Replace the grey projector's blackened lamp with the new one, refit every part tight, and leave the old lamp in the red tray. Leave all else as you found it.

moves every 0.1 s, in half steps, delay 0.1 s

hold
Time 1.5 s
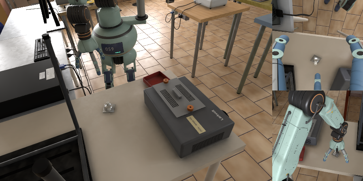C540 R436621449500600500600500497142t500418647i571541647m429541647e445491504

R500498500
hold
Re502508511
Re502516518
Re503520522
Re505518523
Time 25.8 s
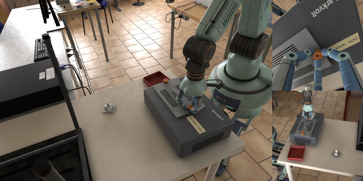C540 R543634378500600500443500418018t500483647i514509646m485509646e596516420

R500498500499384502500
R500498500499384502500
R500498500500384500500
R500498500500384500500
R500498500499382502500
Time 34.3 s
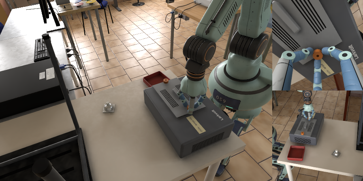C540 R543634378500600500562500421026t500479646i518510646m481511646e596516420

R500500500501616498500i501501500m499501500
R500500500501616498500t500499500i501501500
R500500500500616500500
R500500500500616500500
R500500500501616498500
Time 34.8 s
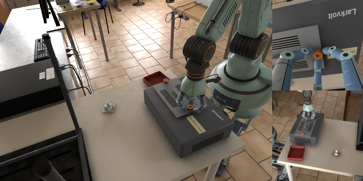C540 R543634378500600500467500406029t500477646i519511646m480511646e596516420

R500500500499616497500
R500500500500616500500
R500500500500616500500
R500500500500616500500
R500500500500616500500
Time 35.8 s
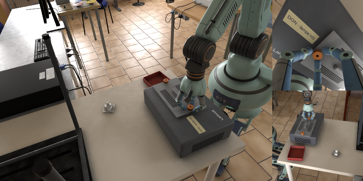C540 R543634378500600500454500589030t500477646i520512646m480511646e596516420

R500500500501610498500t500504500i496498500m503498500
R500500500501584498500
R500500500500558500500t500504500i496498500m503498500
R500500500500532500500t500504500i496497500m504498500
Rt500499500i496497500
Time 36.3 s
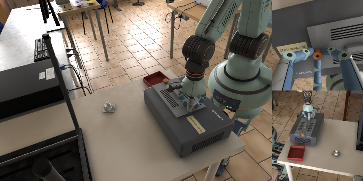C540 R543634378500600500538500592023t500480646i516510646m483510646e596516420

R500500500500496500500t500499500i501500500m504498500
R500500500500480500500t500505498i493496497m506496497
R500500500500452500500t500512495i486492492m513493493
R500500500499424502500t500512495m513493492
R500500500499402502500
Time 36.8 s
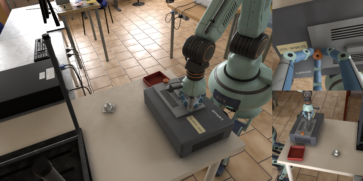C540 R543634378500600500526500597019t500482646i515509647m484508646e596516420

R500498500500390500500t500511495i486490492m515494492
R498498499500386500500t500513494i484489490m517494491
R500498500499384502500t500514493i482488489m519493490
R500498500499384502500i483488489
R500498500500384500500
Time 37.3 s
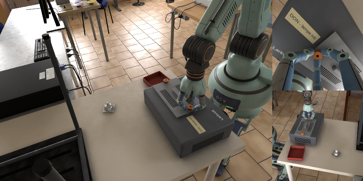C540 R543634378500600500431500573018t500483646i514509646m484507646e596516420

R498498499500382500500
R498498499499384502500
R500498500499384502500
R500498500500384500500
R500498500500384500500
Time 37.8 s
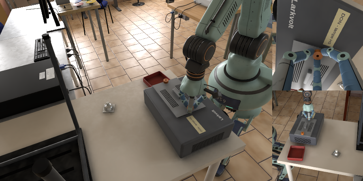C540 R543634378500600500404500471018t500483646i514509646m485507646e596516420

R500498500499384502500m519494490
R500498500499386502500
R500498500502384501500
R500498500502384501500
R500498500499382502500
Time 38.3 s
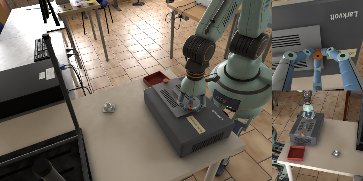C540 R543634378500600500472500404018t500483646i514509646m485508646e596516420

R500498500499384502500
R500498500500384500500
R500498500500384500500m519495490
R500498500500384500500
R500498500499390502500
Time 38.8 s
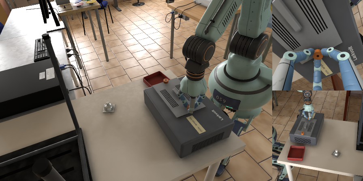C540 R543634378500600500581500441018t500483646i514509646m485508646e596516420

R500498500499400502500
R502498501500420500500
R502498501500444500500
R500498500500470500500t500511495i484489490m516496492
R500498500500490500500t500509496i486490492m515497494
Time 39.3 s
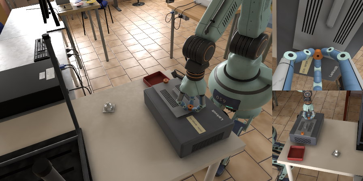C540 R543634378500600500598500520018t500483646i515509646m485508646e596516420

Ri487491492m514498494
hold
hold
R501500503
R501500503500504500500t500504498i493495496m507498497
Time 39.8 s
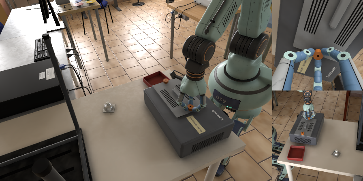C540 R543634378500600500597500525019t500483646i515509646m486510646e596516420

R502500501500510500500t500501500i500500501m500499500
R502500501500528500500t500498500i502501500m498501500
R500500500500552500500t500496500i503502500m496502500
R500500500500578500500m497502500
R500500500500600500500
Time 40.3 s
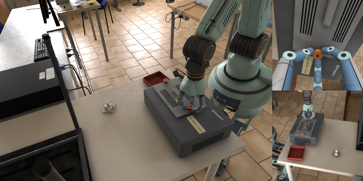C540 R543634378500600500600500502023t500480646i518509647m484510646e596516420

R500500500501614498500i501502500
R500500500501616498500i501501500m499500500
R500500500500616500500t500499500m499500500
R500500500500616500500
R500500500500616500500m499500500
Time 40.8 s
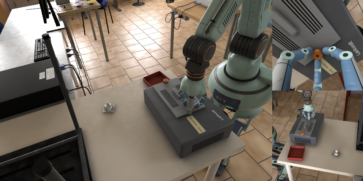C540 R543634378500600500553500415028t500478646i519511647m481511646e596516420

R498500499501618498500
R500500500499618497500
R500500500500616500500
R500500500500616500500
R500500500500616500500
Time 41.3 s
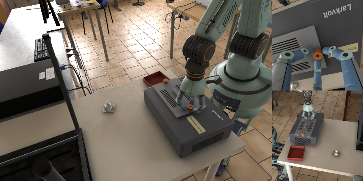C540 R543634378500600500447500415029t500477646i520511647m480511646e596516420

R499500502500616500500
R500500500500616500500
R500500500498616499500
R500500500498616499500
R500500500501616498500
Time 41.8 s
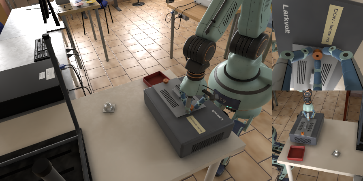C540 R543634378500600500400500510029t500477646i520511647m480511646e596516420

R500500500501616498500
R500500500500616500500
R500500500500616500500
R500500500500616500500
R500500500500614500500
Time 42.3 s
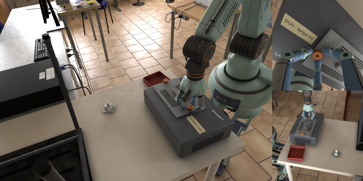C540 R543634378500600500464500593029t500477646i520511647m480511646e596516420

R500500500500598500500t500504500i496498500m504498500
R500500500500572500500
R500500500500544500500i496497500m504498500
R500500500500522500500t500504500i496497500m502499500
R500500500500502500500t500499500i496497500m499500500
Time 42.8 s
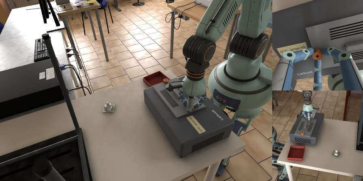C540 R543634378500600500538500592023t500480646i517510647m483510647e596516420

R500500500500490500500t500501500i498499499m502498499
R500500500500468500500t500506497i492496495m509494495
R500500500500438500500t500511495i487493492m515491492
R500500500500412500500t500509496i489493494m513494494
R500498500500394500500t500509496i489491493m514494493
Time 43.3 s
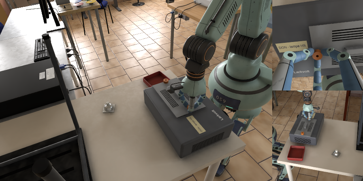C540 R543634378500600500519500598019t500482646i514509646m484508646e596516420

R500498500500386500500t500511495i487490492m515493492
R500498500500384500500t500512494i485489491m517492491
R500498500499384502500t500514494i483488490m518491490
R500498500499384502500
R500498500500382500500
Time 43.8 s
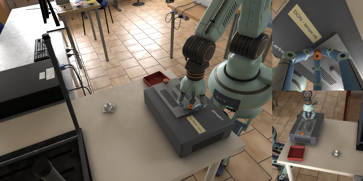C540 R543634378500600500424500565018t500482646i514509646m485509646e596516420

R500498500500382500500i484488489
R500498500500384500500
R500498500500384500500
R500498500500384500500
R502498501499384502500
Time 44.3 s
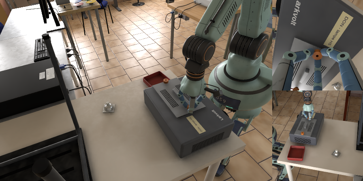C540 R543634378500600500408500460018t500482646i514509646m486509646e596516420

R502498501499384502500
R499498502500382500500
R499500502500384500500t500513493i484487489
R500500500499384502500
R500498500499384502500
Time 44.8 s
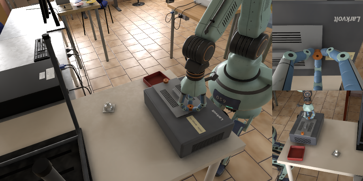C540 R543634378501600500484500401018t500483646i514509646m486510646e596516420

R499498502501384503500
R499498502501384503500
R500498500500384500500
R500500500500386500500i484487489m516489491
R500500500500394500500
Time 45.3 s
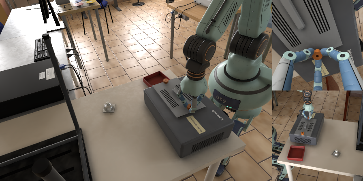C540 R543634378500600500587500451018t500482646i514508646m486510646e596516420

R500496500500410500500
R498494499499430502500
R498494499499456502500
R500498500500482500500
Rt500513494i486489491m512492493
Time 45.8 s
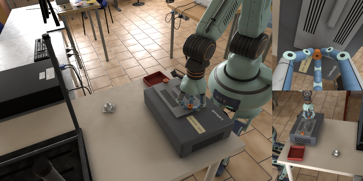C540 R543633378500600500597500523018t500482646i514507646m486509646e597516421

R500500500500500500500t500510495i489491493m509493495
hold
R502492501
R500480500t500511495
R499472497500514500500
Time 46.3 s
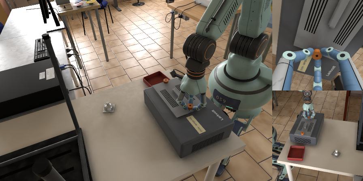C540 R543632378500600500597500525018t500481646i514507646m486508646e597516421

R496474494500538500500
R490480486500564500500
R486490480501588498500t500512495i489490493m510493495
R484498479501602498500t500514494i487489492m512492494
R484502479500606500500t500515493i485488490m514491492
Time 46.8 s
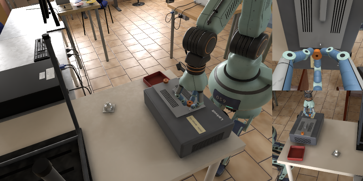C540 R541626375500600500598500478018t500481646i514507646m486508646e598515421

R485500478500606500500t500516492m515490491
R487500478498606499500
R485500478498608499500i484488490
R485500478500608500500
R485500478501608498500
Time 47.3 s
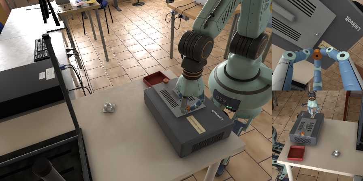C540 R537626369500600500533500406018t500481646i514507646m486508646e594518417

R485500478498606499500
R484500479500608500500
R486500480500608500500
R487506478500604500500
R488516481498596499500
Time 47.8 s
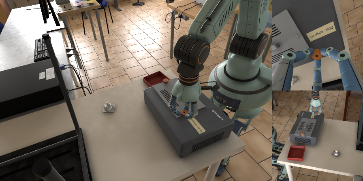C540 R533626363500600500437500423018t500481646i514507646m486508646e589520413

R488526485498572499500
R496536494500534500500
R498536499
R500528500t500511495i490491494m508493496
R500516500
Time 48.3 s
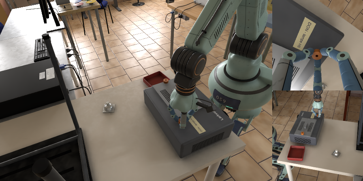C540 R530634360500600500406500465018t500481646i514507646m486508646e585523409

hold
R500502500m509493495
hold
hold
Rt500506498i495495497m505496498
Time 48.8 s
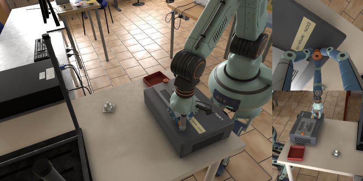C540 R531636360500600500407500464018t500481646i514507646m485508646e584524408

Rt500501500i499500500m500500501
Rt500498500i502501500m498501500
Rt500497500i503501500m497502500
hold
R500500500
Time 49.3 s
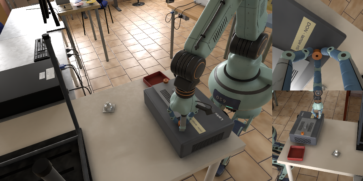C540 R530636360500600500407500464024t500479646i517509646m483510647e584524408

Ri502502500m498501500
Ri502502500m498501500
Ri502502500
Rt500499500
R500492500i501501500
R500480500
R501468503500504500500
R502458507501510498500
